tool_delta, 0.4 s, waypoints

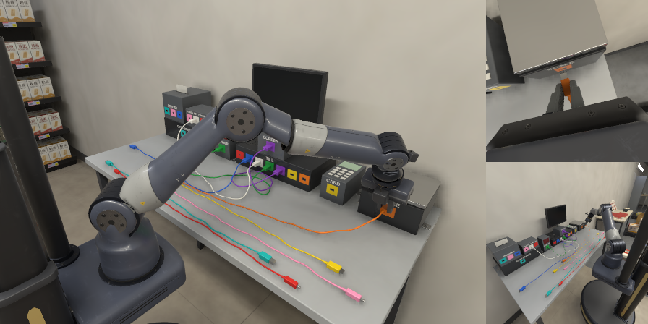R 389 467 685, 30 89 35, 74 2 -67, 15. Base. Camera 551, 0 44 90, 100 0 0

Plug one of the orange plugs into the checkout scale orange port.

R494499531500500499485 B500500500
